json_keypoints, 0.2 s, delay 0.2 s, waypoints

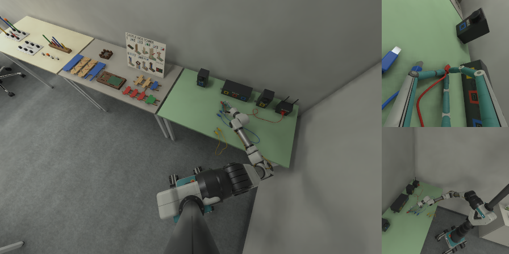R 627 -493 14, 85 8 -51, 35 -82 45, 9, tips 0 -7 199, 14 9 198, -7 7 200. Base. Camera 42 -24 1099, 38 -11 -92, -28 -96 0
{"arm": {"points": [524.2, -503.2, 75.4, 621.7, -481.0, 7.3, 631.9, -505.2, 20.4], "thumb": [0.0, -7.0, 198.5], "index": [13.9, 8.6, 198.2], "middle": [-6.8, 7.1, 199.6]}, "base": [0.0, 0.0, 0.000]}

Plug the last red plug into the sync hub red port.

{"arm": {"points": [523.4, -502.7, 105.0, 623.4, -485.2, 40.2, 630.2, -501.6, 49.4], "thumb": [0.0, -4.8, 197.6], "index": [12.9, 8.5, 198.2], "middle": [-1.5, 0.0, 197.1]}, "base": [0.1, 0.1, 0.000]}
